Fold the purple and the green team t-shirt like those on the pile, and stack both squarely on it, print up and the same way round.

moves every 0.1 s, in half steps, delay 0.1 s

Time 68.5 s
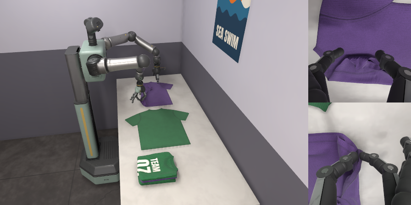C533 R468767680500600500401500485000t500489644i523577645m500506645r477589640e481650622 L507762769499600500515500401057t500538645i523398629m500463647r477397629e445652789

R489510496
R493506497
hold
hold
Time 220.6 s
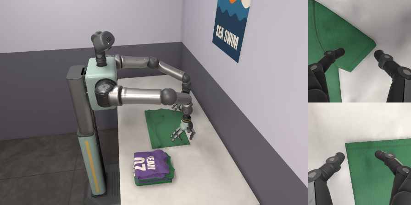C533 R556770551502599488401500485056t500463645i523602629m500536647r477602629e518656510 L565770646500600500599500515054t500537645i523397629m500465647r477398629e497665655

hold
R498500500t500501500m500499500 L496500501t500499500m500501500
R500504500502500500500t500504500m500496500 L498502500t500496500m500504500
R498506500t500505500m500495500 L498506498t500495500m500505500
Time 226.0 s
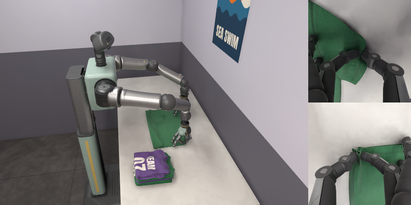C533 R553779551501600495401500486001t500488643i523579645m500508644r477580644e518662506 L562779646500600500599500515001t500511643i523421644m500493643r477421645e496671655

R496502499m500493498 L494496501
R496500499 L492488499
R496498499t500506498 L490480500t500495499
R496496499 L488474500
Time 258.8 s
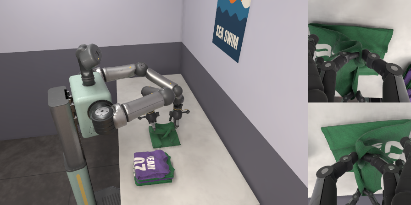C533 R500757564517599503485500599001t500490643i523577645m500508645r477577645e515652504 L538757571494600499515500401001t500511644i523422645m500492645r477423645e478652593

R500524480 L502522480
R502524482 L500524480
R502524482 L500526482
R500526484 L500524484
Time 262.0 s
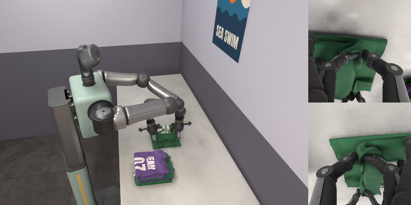C533 R501773552517599503485500599001t500489644i523583643m500508645r477583643e519661497 L541773559494600500515500401001t500511644i523417642m500492645r477416642e481665579

R499496494t500492501i500513490m500508501r500511492 Lt500507501i500487490m500492502r500489492
R501496494t500497500i500510492m500503500r500507494 L498496496t500503501i500492494m500497501r500493494
R500498496t500495500m500505500 L498496496t500505500m500495500
R498498496t500499500m500501500 L496496496t500501500i500497498m500499500
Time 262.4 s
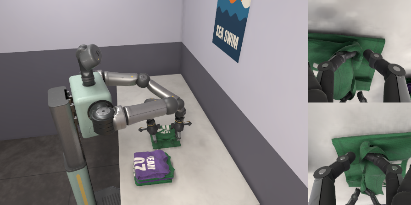C533 R501772551517599503485500599015t500483645i523599632m500516646r477600631e519661496 L541772558494600500515500401014t500517645i523400631m500485647r477400631e481665578

R499496494t500496500i500501499m500504500 L496496496t500504500m500496500
R499496494t500498500m500502500 L496496496t500501500m500499500
Rt500495500m500505500 L499496494t500504500m500496500
R498498496t500498500m500502500 L499496494t500501500m500499500
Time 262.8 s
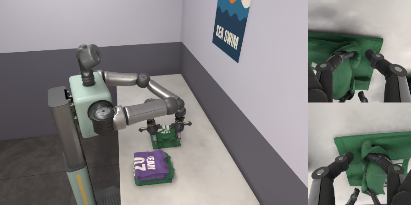C533 R501772550517599503485500599021t500480645i523603629m500519646r477602629e520660495 L541772557494600500515500401020t500520645i523397629m500482647r477398629e481665578

R499496494t500496500m500504500 L496496496t500504500m500496500
R499496494t500498500m500501500 L496496496t500501500m500499500
R498496496t500495500m500505500 Lt500504500m500496500
R498496496t500498500m500501500 L498496496t500501500m500499500
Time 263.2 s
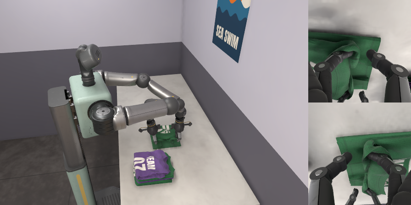C533 R501772549517599503485500599028t500476645i523603629m500522646r477602629e520660494 L541772555494600500515500401025t500522645i523397629m500479647r477398629e481664577

R498496496t500496500m500505500 L498496496t500504500m500496500
R499498494t500499500m500501500 L496496496t500501500m500499500
R499498494t500495500m500505500 L496496496t500504500m500496500
R498496496t500493500m500507500 L497496494t500507500m500494500
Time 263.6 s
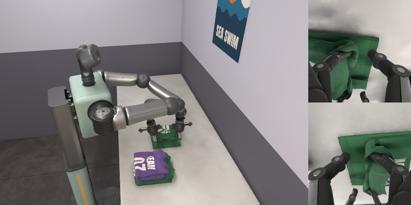C533 R502771548517599503485500599035t500473645i523603629m500526647r477602629e521660494 L541771555494600500515500401030t500525645i523397629m500476647r477398629e481664576

Rt500490500m500510500 Lt500510500m500491500
Rt500488500m500511500 Lt500512500m500489500
R498500500m500509500 Lt500512500m500489500
hold
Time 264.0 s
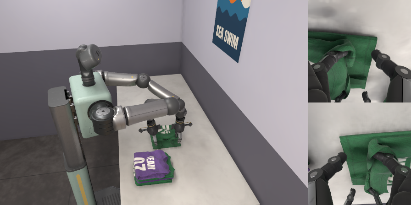C533 R502771548517599503485500599051t500465645i523603629m500534647r477602629e521660493 L541771554494600500515500401046t500533645i523397629m500469647r477398629e482664576

hold
Rm500501500
hold
hold
hold
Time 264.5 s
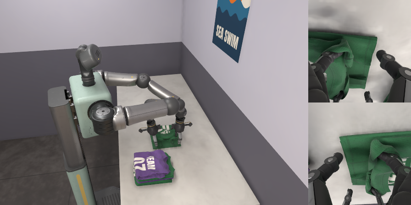C533 R502771548517599503485500599062t500459645i523603629m500539647r477602629e521660493 L541771554494600500515500401062t500541645i523397629m500461647r477398629e482664576

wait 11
R498496500t500498500m500502500 L496496500t500502500m500498500
R498494500t500497500m500503500 L496494500t500503500m500496500
R498490500 L498490500
R498488500 L498486500
R498484498 L496484500
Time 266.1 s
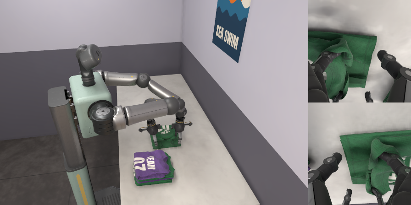C533 R502770548517599503485500599067t500457645i523603629m500542647r477602629e521659493 L541770554494600500515500401067t500543645i523397629m500458647r477398629e482664576

R498484498 L496484498
R498484496 L496484496
R499484494 L496484496
R499484492 L499484494
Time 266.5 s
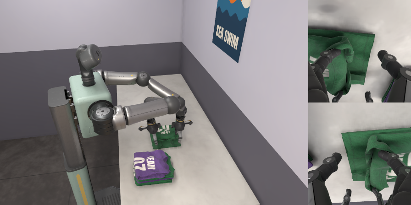C533 R502767547517599503485500599068t500457645i523603629m500542647r477602629e521657492 L541767553495600500515500401068t500544645i523397629m500458647r477398629e482661577

R499486490 L499484492
R499488490 L497486490
R501488492 L497488492
R501490494 L497492494
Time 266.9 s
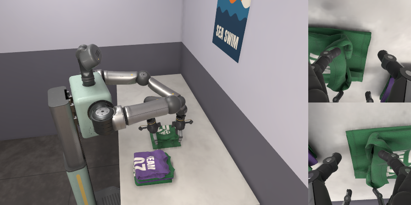C533 R502764545517599503485500599068t500457645i523603629m500542647r477602629e522655490 L542764551495600500515501401068t500544645i523397629m500458647r477398629e482660576

R498494496 L499494494
hold
hold
R498498500 L496498502
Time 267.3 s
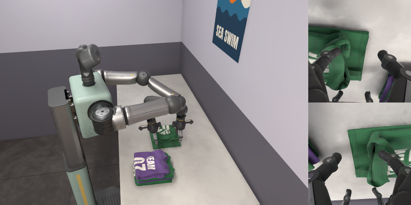C533 R502763544517599503485500599068t500457645i523603629m500542647r477602629e522654489 L542763550494600500515500401068t500544645i523397629m500458647r477398629e482659575

hold
hold
R497494506t500498500m500502500 L495492506t500502500m500498500
R497490512 L493488513
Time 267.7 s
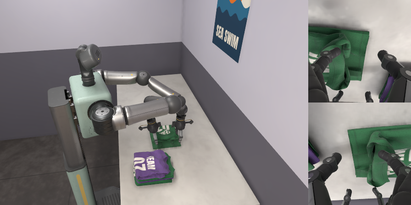C533 R502763544517599503485500599068t500457645i523603629m500542647r477602629e522654489 L542763551494600500515500401068t500544645i523397629m500458647r477398629e482659575

R498488518t500495500m500505500 L492488517t500505500m500495500
R498492520t500498500m500501500 L490492519t500502500m500498500
R498496520t500495500m500504500 L490494519t500505500m500496500
R496498520t500498500m500501500 L490498521t500502500m500498500
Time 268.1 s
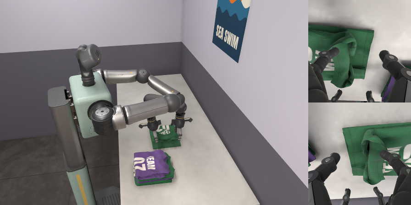C533 R502761548517599503485500599074t500454645i523603629m500545647r477602629e522654491 L541761554495600500515500401075t500547645i523397629m500454647r477398629e481657579

R496500522t500495500m500505500 L492500523t500506500m500495500
R498502526t500498500m500502500e490502523 L492504525t500502500m500498500
R498506526t500495500m500505500e490504521 L492506525t500505500m500496500
R498508522t500499500m500501500e490508521 L490508521t500502500m500499500
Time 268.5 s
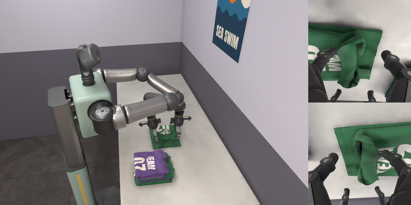C533 R502761554517599503485500599080t500450645i523603629m500548647r477602629e520654495 L540761559495600500515500401082t500550645i523397629m500451647r477398629e481656584

R498512516t500496500m500504500 L491512515t500505500m500495500
R501514510t500493500m500506500 L493514511t500507499m500493499
R499520508t500492500m500508500 L493518507
R499522508m500506500 L493522507
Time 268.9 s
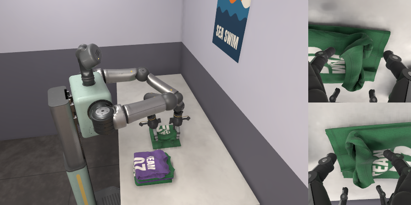C533 R502765557517599503485500599090t500446645i523603629m500553647r477602629e518656499 L538765563494600499515500401092t500555645i523397629m500446647r477398629e480657587

R500520504 L496520504t500503500m500498500
R500516498 L498516498
R499514488 L499514488
R500510482 L500510482
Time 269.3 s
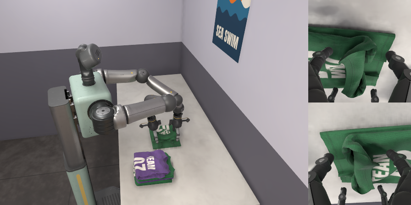C533 R502769558517599503485500599098t500442645i523603629m500557647r477602629e517659500 L538769563494600499515500401098t500559645i523397629m500443646r477398629e480660586

R499504486 L499504486
hold
hold
hold
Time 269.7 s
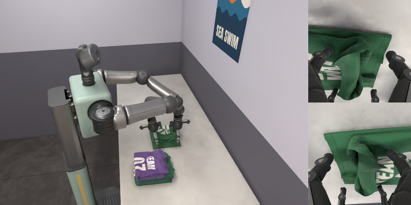C533 R503770555517599503485500599098t500441645i523603629m500557647r477602629e518660498 L538771561494600500515500401099t500559645i523397629m500443647r477398629e480662584

hold
R501500490 L499498490
R502500482 L500498482
R500498478 L500498478
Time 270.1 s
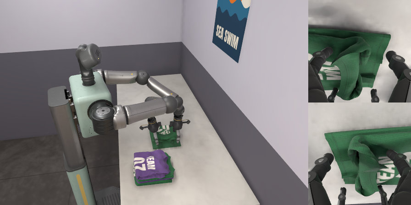C533 R503771554517599503485500599098t500441645i523603629m500557647r477602629e519660498 L538771560494600499515500401099t500559645i523397629m500443647r477398629e480662583

R502498478 L500498480
R502498480 L500498480
R500498482t500501500m500499500 L500498480t500498500m500501500
R502498482t500503500i500499501m500496500r500499501 L500498482
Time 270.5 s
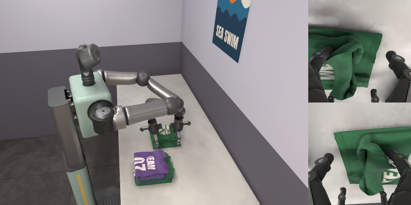C533 R503771550517599503485500599098t500441645i523603629m500557647r477602629e520660494 L539771555494600500515500401099t500559645i523397629m500443647r477398629e481663580

R502498484t500507500i500495504m500491501r500497503 L499496486t500496500m500502500
R499496486t500503500i500500501m500498500r500500501 L499494486t500499500
R499494488t500501500m500499500 L499492488t500496501i500501501m500507501r500502502
R499492490t500503500i500500501m500494500r500499501 L497492490t500501500i500500499m500502500r500500499
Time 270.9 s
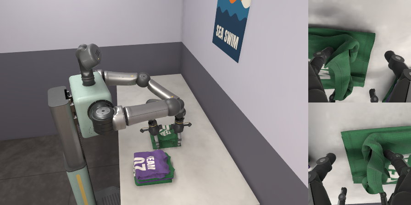C533 R504770546517599503485500599089t500445645i523601631m500552647r477602630e522660491 L540770552494600500515500401095t500557645i523397629m500444646r477398629e481663577

R499490490t500500499i500502499m500498500r500501499 L497490490t500497500m500504500
R499490490t500503500m500496500 L499490490t500497500i500499499m500504500
R501490488t500504500m500497500 L499490488t500495500i500498498r500498498
R501490488 L497488488m500505500
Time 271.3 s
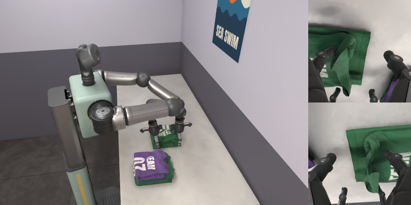C533 R504768544517599503485500599085t500447645i523602630m500549647r477602629e523658489 L540768550494600500515500401088t500555645i523400632m500449647r477401632e482662575

R499490490t500504500m500496500 L497488490t500495500m500504500
R499492490t500504500m500496500 L499492492t500493500m500504500
R499494490t500505500m500496500 L499494492t500496500m500505500
R499496490t500503500m500496500 L499496492t500494500m500505500
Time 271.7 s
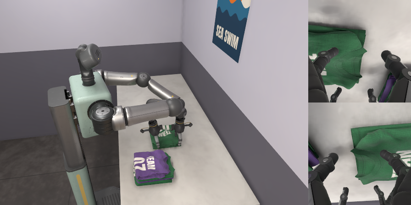C533 R505767542517599503485500599077t500451645i523603629m500545647r477603629e523657486 L540767547494600500515500401078t500549645i523401632m500454647r477401632e482661574

R499496490t500504500m500496500 L499496490t500492500m500505500
R499498490t500507500m500495500 L497498490t500492500m500505500
R499498492t500504500 L497498492t500492500m500505500
R499500492t500506500m500495500 L497498492t500496500m500505500
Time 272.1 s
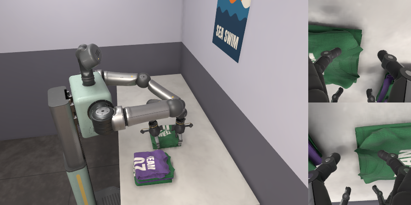C533 R505767540517599503485500599067t500456645i523603629m500540647r477603629e524657485 L541766545494600500515501401065t500542645i523401632m500459647r477401632e482661572

R499500492m500495500 L497498492t500496500m500505500
R499500492t500505500m500495500 L499500494t500495500m500505500
R499502492t500505500m500495500 L499502494m500505500
R499504494t500505500m500495500 L497504492t500495500m500505500
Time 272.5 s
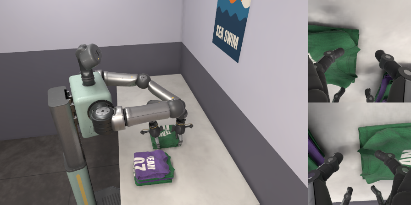C533 R505767538517599503485500599057t500460645i523603629m500535647r477603629e525657483 L541767544494600500515501401055t500538645i523401632m500465647r477401632e482662570

R499506494t500505500m500494500 L497506492t500495500m500505500
R499506494t500505500m500495500 L496506496t500495500m500505500
R499506494t500505500 L498504498t500499500m500502500
Rt500505500 L498500498t500495499i500498498m500507499r500498498
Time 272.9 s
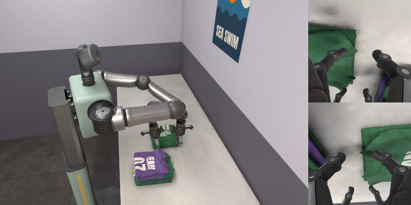C533 R505768537516599503485500599047t500465645i523603629m500529647r477603629e525658482 L541768542494600500515501401045t500533645i523401632m500470647r477401632e482663568

Rt500502500m500496499r500499501 Lt500498500i500497497m500502500r500497497
Rt500505499i500497503m500491498r500496503 Lt500497499m500503499
Rt500501500i500499500m500499500r500499500 L496498502t500499500m500499500r500497498
Rt500502500m500502500r500501499 Lt500499500
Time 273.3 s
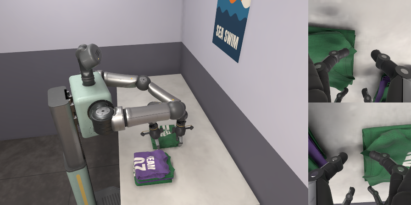C533 R506769536516599503485500599037t500469645i523602630m500524646r477601631e525658481 L541768542494600500515500401039t500530645i523401633m500474646r477401633e482664567

Ri500501499 Lr500496496
Rr500501499
Ri500503498 L494498501r500498498
Ri500504497
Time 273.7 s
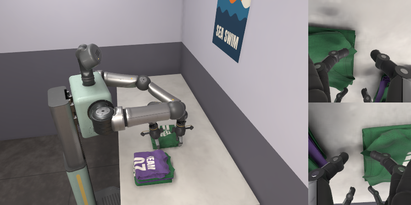C533 R506769536516599503485500599040t500470645i523600631m500527647r477602629e525658481 L541768542494600500515500401039t500530645i523401633m500473646r477398629e482664567

Ri500502498r500501500
hold
Ri500501499
Rt500497500m500504500 L496496502t500504500m500496500
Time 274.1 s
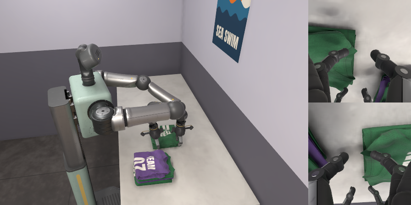C533 R506769536516599503485500599040t500470645i523601631m500528647r477603628e525658481 L541768542494600500515500401039t500530645i523401633m500473646r477397629e482663568

R498496504t500493500m500507500 L495496506t500507500m500492500
R497494508t500490500m500510500 L495494510t500510500m500490500
R497492514 L495492514
R496492518 L492490517
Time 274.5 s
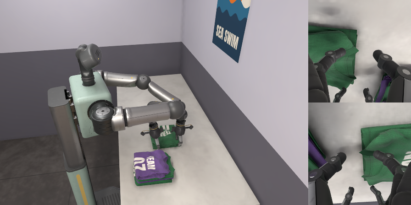C533 R506768537516599503485500599053t500464645i523601630m500535647r477603629e525658482 L541768543495600500515500401053t500536645i523401633m500465646r477397629e482663569

R496490520 L490492521
R498492522 L492494523
R498494524 L494494524
R496498526 L492496525
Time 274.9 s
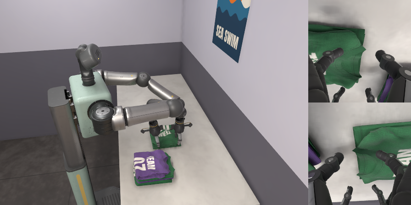C533 R505767542517599503485500599059t500461645i523601630m500538647r477603629e524657485 L540767548495600500515500401059t500539645i523401633m500463646r477397629e482661574

R495500528 L491498527
R493500527 L491500527
R494502525 L491502527
R496504524 L492504525
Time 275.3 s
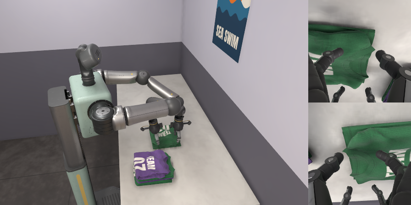C533 R505767548517599503485500599059t500461645i523601630m500538647r477603629e522658490 L539767553495600500515500401059t500539645i523401633m500463646r477397629e481660579

R496506520 L494506522
R497508514 L496508516
R497514508 L497514510
R497516506 L495516506
